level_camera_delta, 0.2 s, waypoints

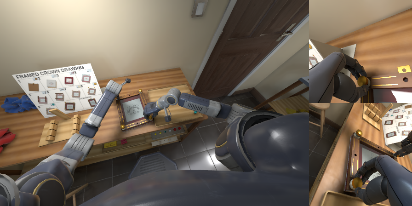R -23 615 285, -1 100 0, -100 -1 0, 12, tips 11 35 123, 24 65 126, 6 60 125, -10 43 55, -22 42 51. L -278 615 446, 0 100 1, 70 1 -72, 16, tips 15 -31 124, 24 -61 125, 6 -63 125, -9 -40 60, -21 -39 54. Base. Head -13 57. Camera 1468, 0 84 54, 100 0 0

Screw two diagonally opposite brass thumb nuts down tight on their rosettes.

R501503499499500499488t510529487i496480492m500496499r501499501l500500500 L500503500499500500486t503472488i497515494m500516493r500499497l500499498 B500500500 E500500
